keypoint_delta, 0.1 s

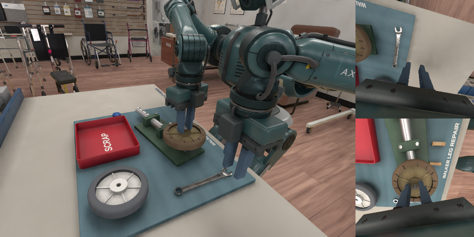R 34 276 453, 0 100 0, 74 0 68, 22. L 121 248 268, 0 100 0, 46 0 -89, 22. Base. Camera 382, 2 48 87, 100 -5 0

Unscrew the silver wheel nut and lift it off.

R500500500517500515485500485 B500500500
